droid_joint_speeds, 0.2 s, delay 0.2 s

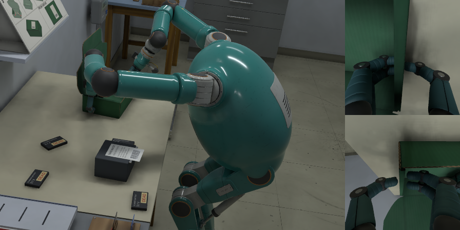R joints 126 68 -82 142 67 -85 10, 457 -111 69, 51 4 -86, -8 100 0, 16, tips 0 -18 128, 12 16 129, -12 15 130. L joints 120 64 -83 105 -82 77 158, 518 117 14, 0 -10 -99, -1 99 -10, 4, tips 0 10 128, 12 -11 130, -12 -11 129. Torso joints 294. Base. Camera -104 1819 972, 15 -87 -46, -97 -23 11

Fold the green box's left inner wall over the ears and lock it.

[0.13, -0.75, 0.19, -0.90, 1.04, -0.15, -1.10, 0.76, 0.000, 0.000, 0.000, 0.000, 0.000, 0.000, 0.000, -0.005, 0.000, 0.00, 0.00, 0.00, 0.00, 0.00, 0.00, 0.00, 1.00, 0.000, 0.000, 0.000, 0.000, 0.000, 0.000, 0.000, 0.000, 0.000, 0.001, 0.000, 0.000, 0.00]
